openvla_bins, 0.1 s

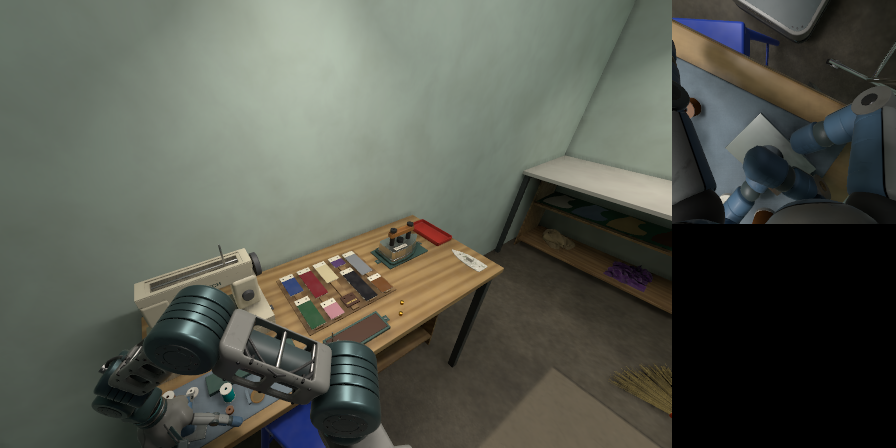R -357 530 662, 19 81 56, -96 27 -7, 82, tips 0 -125 137, 21 0 125, 0 -24 99, -21 0 125. Base. Camera 803, 0 -84 -54

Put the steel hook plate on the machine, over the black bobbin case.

128 128 128 128 128 128 130 128 128 128 128 128 128 128 128 128 128 128 128 128 128 128
